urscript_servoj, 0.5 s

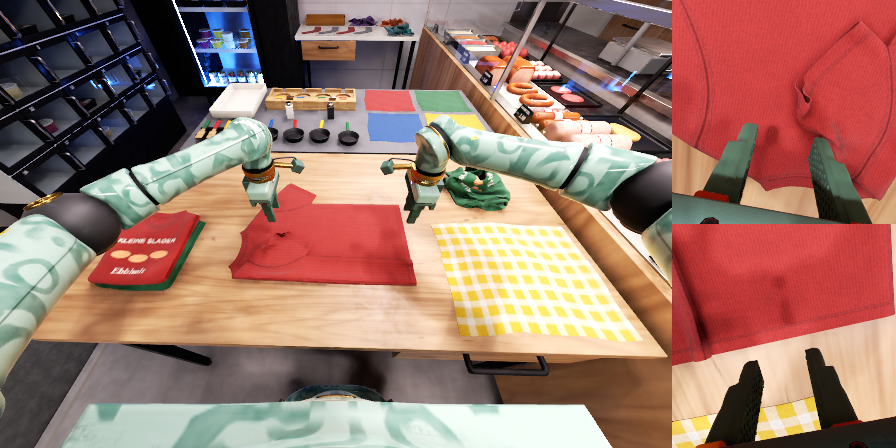R joints 90 35 -94 86 -125 96 -67, 539 -195 904, 1 1 -100, 100 -2 1, 34. L joints 76 28 -73 79 108 -114 -6, 552 171 898, -1 0 -100, -100 1 1, 40. Torso joints 322. Base. Head 0 52. Camera 148 0 1351, 62 0 -78, 0 -100 0
servoj([1.5643, 0.6158, -1.6404, 1.4931, -2.1852, 1.6836, -1.1748]) # right
rq_move(177) # right
servoj([1.3294, 0.4932, -1.2726, 1.3767, 1.8928, -1.9825, -0.0981]) # left
rq_move(161) # left
set_torso([0.322])
set_base([0.000, 0.000, 0.0000])
set_head([0.0021, 0.9009])

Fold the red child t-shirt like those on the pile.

servoj([1.5637, 0.6145, -1.6407, 1.4898, -2.1845, 1.6837, -1.1765]) # right
servoj([1.3294, 0.4922, -1.2725, 1.3741, 1.8939, -1.9830, -0.0992]) # left
set_base([0.024, 0.000, 0.0000])
set_head([0.0046, 0.9009])
